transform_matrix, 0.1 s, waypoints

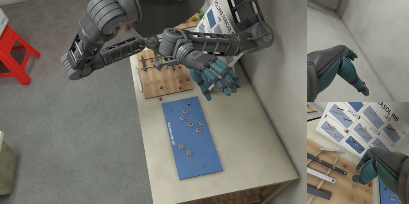R -45 47 86, 1 0 -100, 50 87 0, 11, tips 15 28 124, 15 65 126, 6 44 74, -10 40 66. L 446 -154 505, 84 0 -55, -55 0 -84, 96, tips 15 12 123, 21 -106 124, 4 -106 125, -13 -107 122. Base. Camera 702 -471 1048, -52 25 -82, 57 82 -11
right matrix: -0.867 0.499 0.006 -0.045 0.499 0.867 -0.001 0.047 -0.006 0.002 -1.000 0.086; gripper: 0.011; thumb: 0.015 0.028 0.124; index: 0.015 0.065 0.126; middle: 0.006 0.044 0.074; ring: -0.010 0.040 0.066
left matrix: -0.006 -0.549 0.836 0.446 -1.000 0.004 -0.004 -0.154 -0.001 -0.836 -0.549 0.505; gripper: 0.096; thumb: 0.015 0.012 0.123; index: 0.021 -0.106 0.124; middle: 0.004 -0.106 0.125; ring: -0.013 -0.107 0.122
base: 0.000 0.000 0.000

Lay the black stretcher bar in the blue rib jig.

right matrix: -0.888 0.461 -0.003 -0.086 0.461 0.887 0.007 0.076 0.006 0.005 -1.000 0.086; thumb: 0.015 0.029 0.124; middle: 0.006 0.043 0.073; ring: -0.010 0.040 0.065
left matrix: -0.001 -0.553 0.833 0.446 -1.000 -0.001 -0.002 -0.154 0.002 -0.833 -0.553 0.506
